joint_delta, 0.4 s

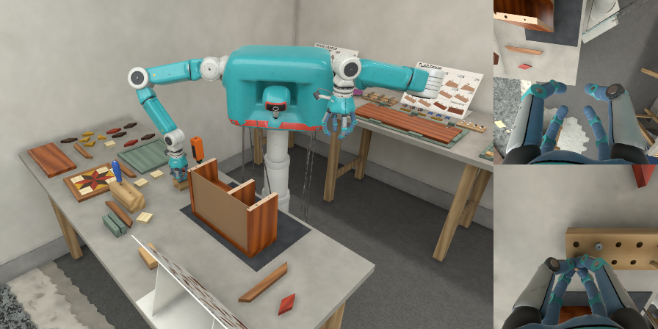R joints 17 86 -79 124 40 -45 -37, 170 -429 55, -1 0 -100, -19 98 0, 1, tips 0 -5 122, 6 0 122, 0 9 123, -8 0 122. L joints 80 66 -52 118 -75 103 -92, 381 237 455, 1 0 -100, -96 -29 -1, 39, tips 0 26 123, 27 0 123, 0 -26 123, -27 0 123. Torso joints 638. Base. Camera 1439 164 967, -83 -18 -52, -20 98 -2

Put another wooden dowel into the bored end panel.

R503507501509504497499499t500521483i469500472m500466470r532500471 L500500500500500500500501i500500500m500501500r500500500
